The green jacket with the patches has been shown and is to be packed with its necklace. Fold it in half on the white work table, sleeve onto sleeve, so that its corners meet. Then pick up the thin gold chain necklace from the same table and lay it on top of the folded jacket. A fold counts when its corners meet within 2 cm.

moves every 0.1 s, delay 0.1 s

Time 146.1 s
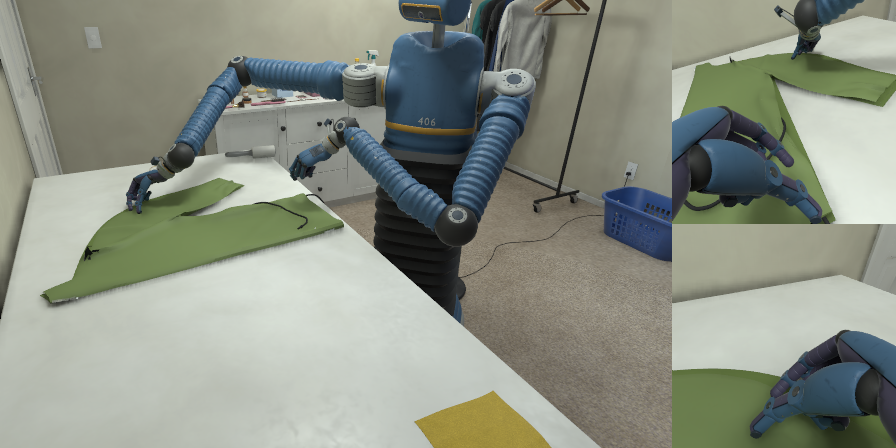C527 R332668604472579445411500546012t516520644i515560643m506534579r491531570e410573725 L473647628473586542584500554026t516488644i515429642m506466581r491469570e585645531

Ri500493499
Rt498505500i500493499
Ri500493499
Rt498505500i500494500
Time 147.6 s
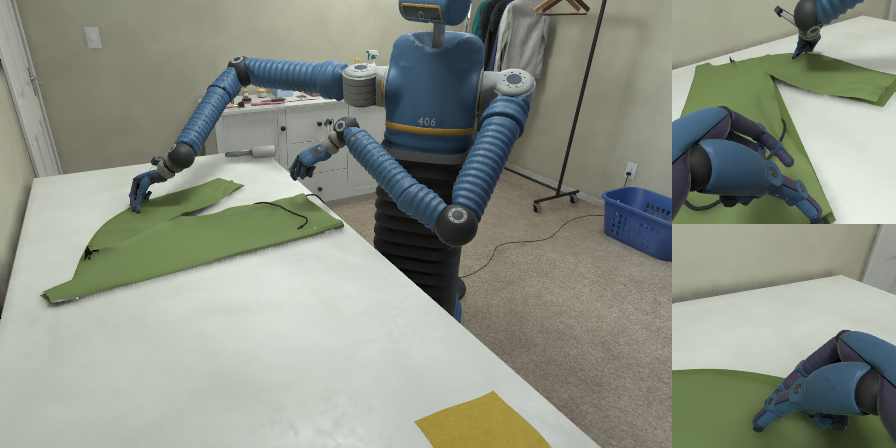C527 R332668604472579445411500546000t517526645i515545643m506535580r491531570e410573725 L473647628473586542584500554026t516488644i515429642m506466581r491469570e585645531

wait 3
Rt499516499i503485492m500499499r500500499
Rt500534496i506470482m500500496r500500496
Rt502548490i508463473
Rt502548489m501500496r500501496
Ri508464473m501500496r500501496
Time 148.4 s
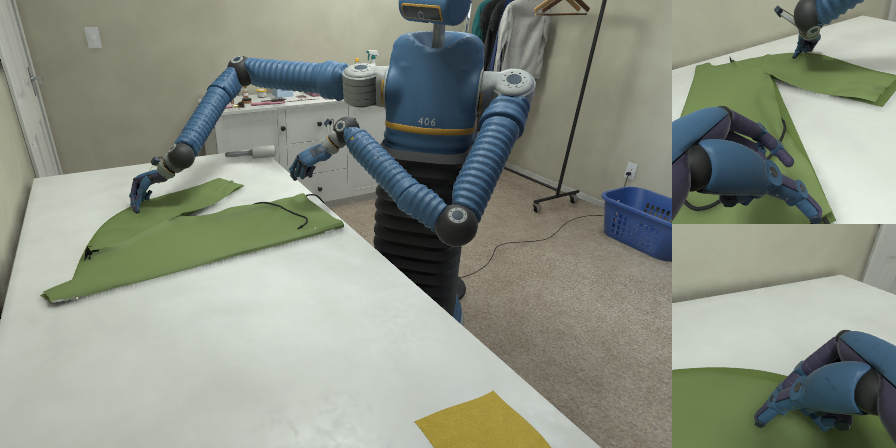C527 R332668604472579445411500546000t517530645i516540641m506536577r491531567e410573725 L473647628473586542584500554026t516488644i515429642m506466581r491469570e585645531

Rt502547488i509463472
Ri509462472m500500496r500501497
Rr500501497
R501498501m500500496r500501497
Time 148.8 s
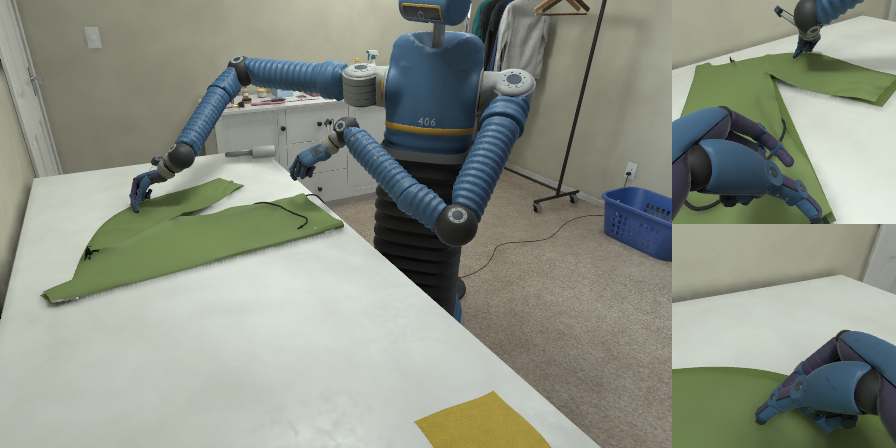C527 R332668604472579445411500546000t517532645i516541641m507536576r491533562e410573725 L473647628473586542584500554026t516488644i515429642m506466581r491469570e585645531

Ri509461471m500500496r500501497
Rr500502498
Rm500500496
R501498500
hold
Rt502546488m500500496
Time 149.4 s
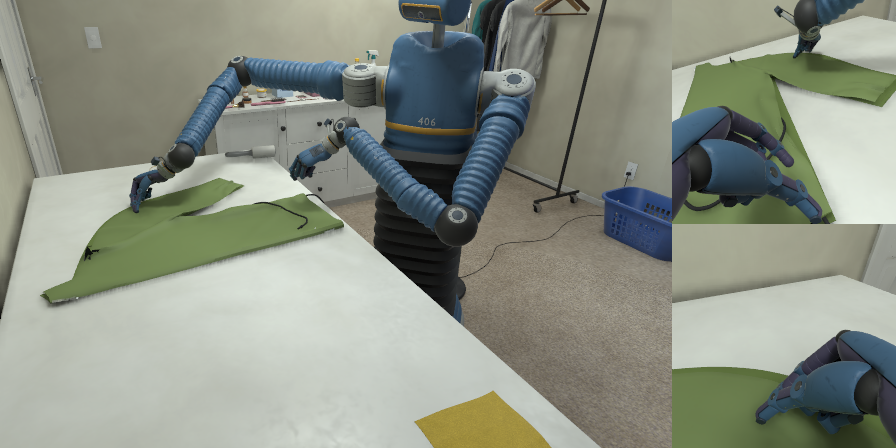C527 R332668604472579445411500546000t517533645i516542642m506537573r491535558e410573725 L473647628473586542584500554026t516488644i515429642m506466581r491469570e585645531

R500496501
R499494502499500499500
R499494502499500498500t502540491i508465476m500500498
R500495502t500517498i503488490m500499501r500498505
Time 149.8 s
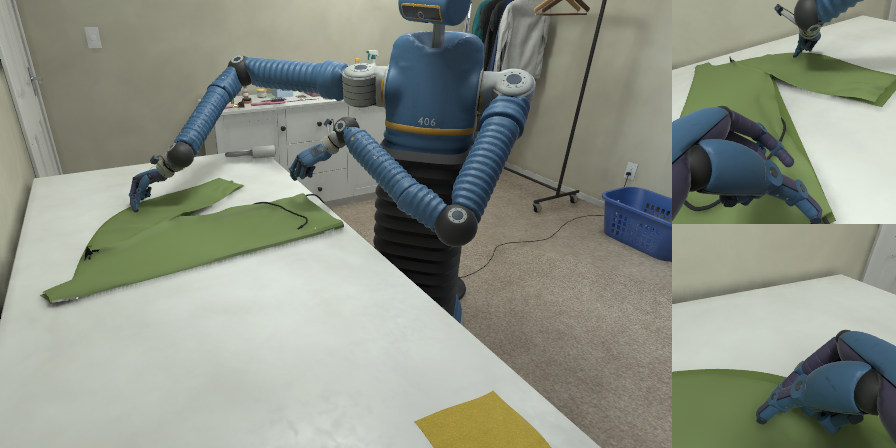C527 R332668605473579445411501546000t517533644i516542642m506538571r491535558e410573726 L473648628473586542584500554026t516488644i515429642m506466581r491469570e585645531

Rt498490500i499516499m500497506r500498506
Rt498481500i499527501m500498505r500496509
Ri498523502r500498508
Rm501500503
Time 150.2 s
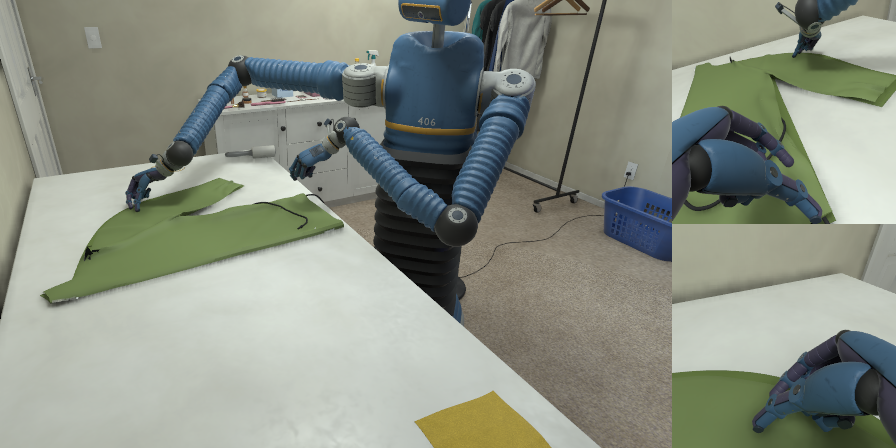C527 R332667605473579445411502546013t516521645i515563642m506535576r491531567e410573726 L473647628473586542584500554026t516488644i515429642m506466581r491469570e585645531

Rm501500503
hold
Rm500500503
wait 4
R501498501
hold
hold
hold
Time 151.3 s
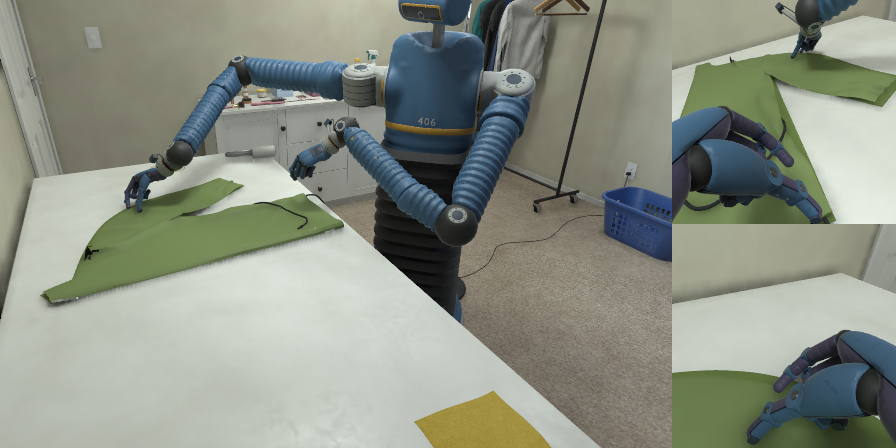C527 R332667605473579445411502546023t517514645i515569642m506534578r491532570e410573726 L473647628473586542584500554026t516488644i515429642m506466581r491469570e585645531

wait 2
R501498501500501500500
R501499500
R502500500
R502501500
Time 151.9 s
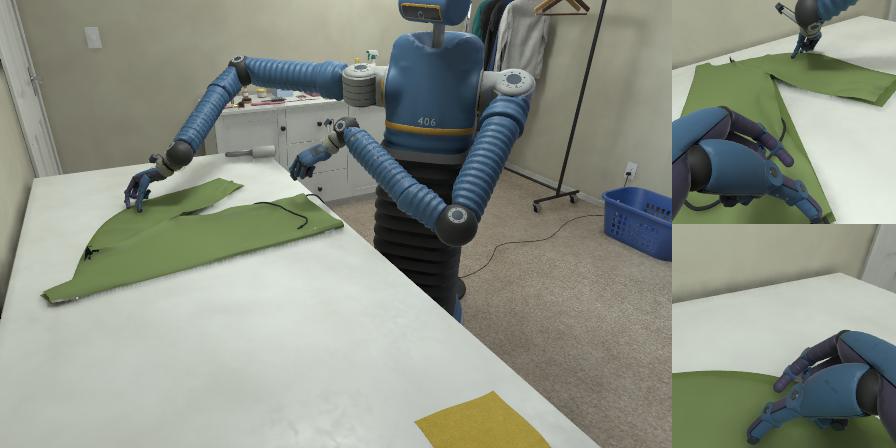C527 R332667605473579445412502547023t517514645i515569642m506534578r491532570e410573726 L473647628473586542584500554026t516488644i515429642m506466581r491469570e585645531

hold
R501499500
R501499500
R501500500t497499499
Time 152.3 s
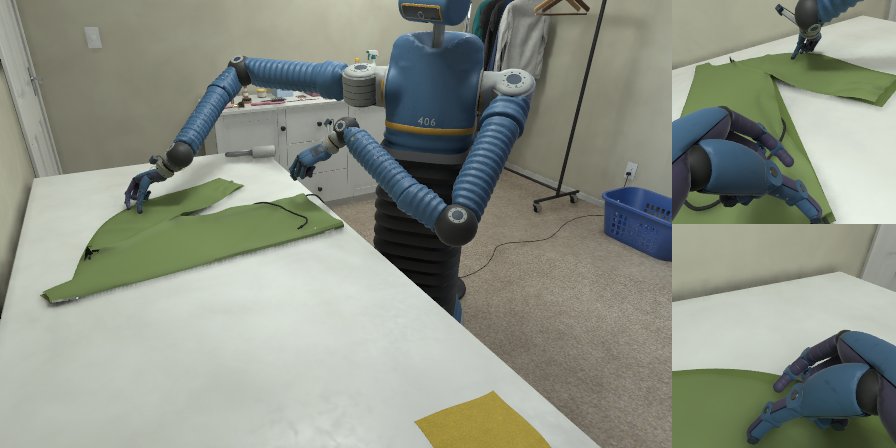C527 R332668605473579445412502547023t517514645i515569642m506534578r491532570e410573726 L473647628473586542584500554026t516488644i515429642m506466581r491469570e585645531

hold
hold
R502500500t496499499
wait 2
R501498501t495498499
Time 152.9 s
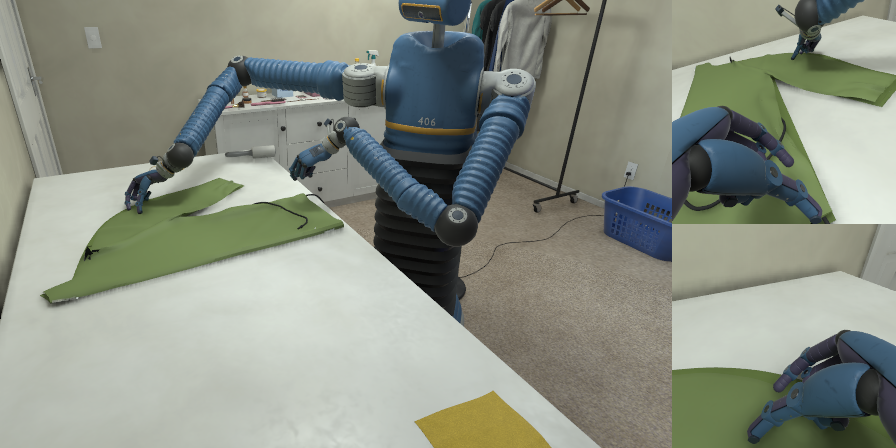C527 R332669605473579445412502547022t517515644i515569642m506534578r491532570e410573725 L473647628473586542584500554026t516488644i515429642m506466581r491469570e585645531

hold
Rt495497499i499499500
hold
Rt495497499
Rt495498499
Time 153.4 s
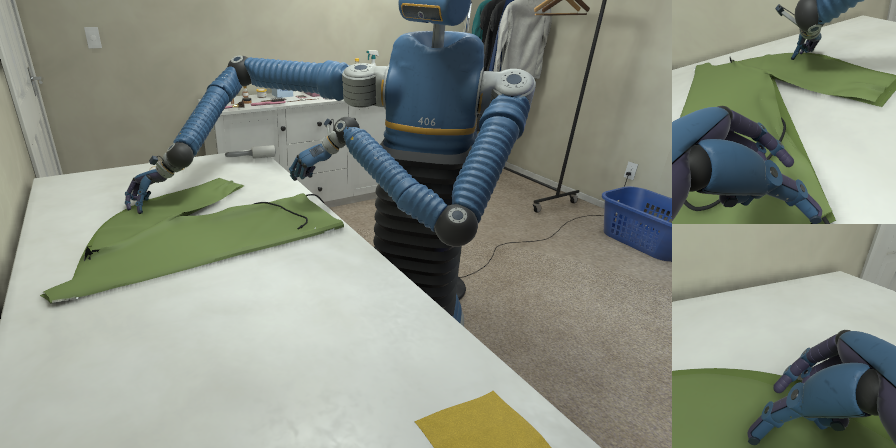C527 R332668605473579445412502547023t515514644i514568642m506534578r491532570e410573726 L473647628473586542584500554026t516488644i515429642m506466581r491469570e585645531

hold
hold
Rt494498499
hold
Ri501501500
hold
hold
Ri500500501
hold
hold
hold
hold
Rt495497499
hold
Ri499501499
hold
hold
Rt495498499
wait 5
Ri501500501
hold
R501500500
R501501500t498502500i500497500
Rt499505500i499494500
Rt500505500
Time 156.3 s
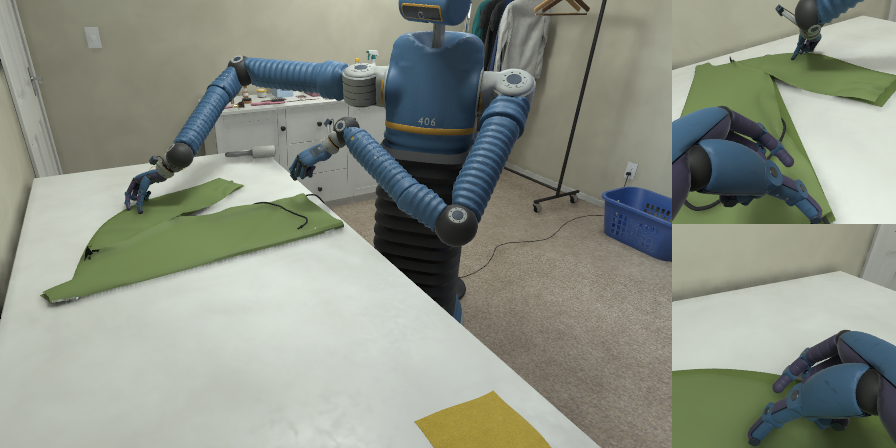C527 R332669605473579445412502547022t515514644i515568643m506534578r491532570e410573725 L473647628473586542584500554026t516488644i515429642m506466581r491469570e585645531

Rt499505500i500494499
Rt498505500i500493499
Rt498505500
Rt498505500i500498500
Rt498505500i500500499
Rt498505500
Rt498505500i500499500
Rt498505500i500501500
